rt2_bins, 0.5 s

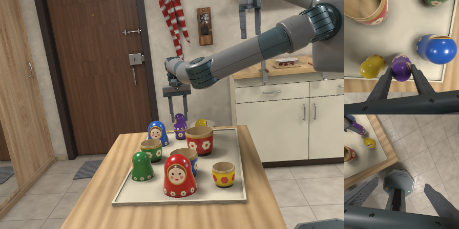R 441 11 1311, 0 0 -100, 0 -100 0, 128. L 656 345 965, 0 0 -100, 72 69 0, 51. Base. Camera -365 1520 1461, 64 -71 -29, -76 -64 -11

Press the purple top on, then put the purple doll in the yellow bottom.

0 128 128 128 128 128 128 0 104 143 196 128 128 128 173 128 128 128
